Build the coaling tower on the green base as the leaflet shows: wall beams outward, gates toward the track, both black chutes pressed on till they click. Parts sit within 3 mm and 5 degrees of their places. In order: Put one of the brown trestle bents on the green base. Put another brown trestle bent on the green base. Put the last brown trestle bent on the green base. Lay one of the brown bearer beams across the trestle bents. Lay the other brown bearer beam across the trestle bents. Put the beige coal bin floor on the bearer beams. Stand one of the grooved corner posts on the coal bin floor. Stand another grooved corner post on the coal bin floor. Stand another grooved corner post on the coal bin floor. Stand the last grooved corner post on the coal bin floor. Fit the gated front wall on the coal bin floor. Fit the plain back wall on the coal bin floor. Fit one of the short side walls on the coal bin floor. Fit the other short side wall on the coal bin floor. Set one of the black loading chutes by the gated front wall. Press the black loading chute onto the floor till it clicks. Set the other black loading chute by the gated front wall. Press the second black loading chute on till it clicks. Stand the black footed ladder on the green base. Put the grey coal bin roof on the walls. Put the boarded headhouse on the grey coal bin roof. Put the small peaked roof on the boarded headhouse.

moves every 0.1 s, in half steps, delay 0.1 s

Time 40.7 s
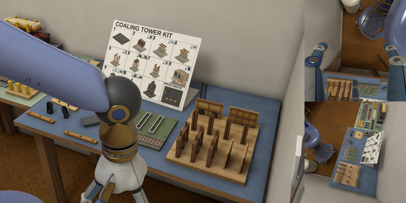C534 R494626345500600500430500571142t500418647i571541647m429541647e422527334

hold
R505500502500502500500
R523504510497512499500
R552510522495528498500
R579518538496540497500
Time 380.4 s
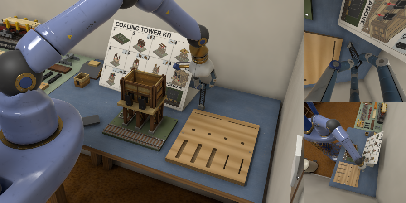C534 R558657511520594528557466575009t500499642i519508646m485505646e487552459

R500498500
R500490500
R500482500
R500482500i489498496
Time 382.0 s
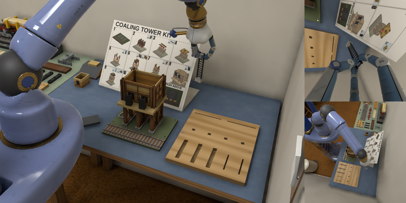C534 R552623515521594527558466574009t500499643i519507646m484505646e476537456

R415420540496524505500
R397442540496534505500
R383466532494546505500i489498496m512498495
R374486518494554505500
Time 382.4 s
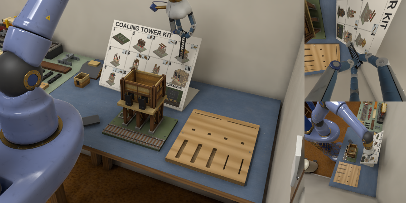C534 R533607524523595521574469560009t500499643i518508646m484505646e460527459

R374504500496558505500
R376520483495560503500e404480507
R383534466496562500500
R389544452495560498500
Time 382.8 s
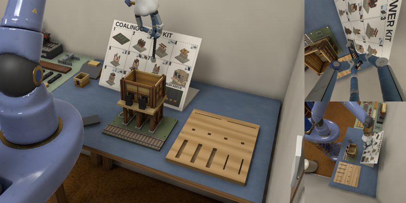C534 R506609522528596507593472524009t500499643i518508646m485505646e440521461

R402552438495556496500
R414564430497552495500m512499495
R426578428497546495500
R440588432497538495500
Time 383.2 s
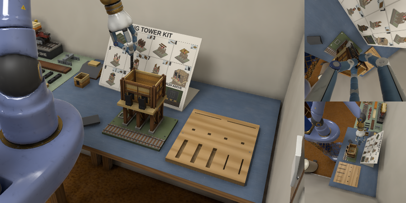C534 R486621509531595494594468485009t500499643i519508646m485505646e424519459

R456596442497530495500
R471598457498520496500
R483586473499510498500
R493562486500504500500
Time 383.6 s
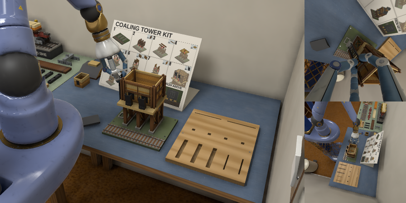C534 R477643498533593487588464468009t500499643i519508646m485505646e415524465

R499540494
R499522498i489497496
R500508500
hold
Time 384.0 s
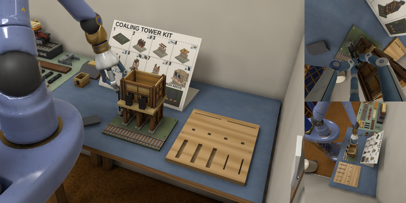C534 R476650497533593486587464467009t500499643i519508646m485505646e415529471

R500500500
hold
hold
hold
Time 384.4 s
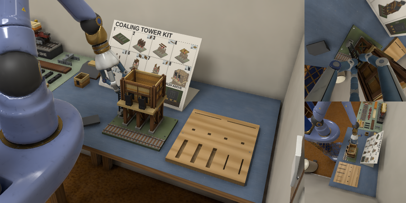C534 R476651497533594486587465467009t500499643i519508646m485505646e415529471

Rm512500495
hold
Ri489497495
Rm512499495
hold
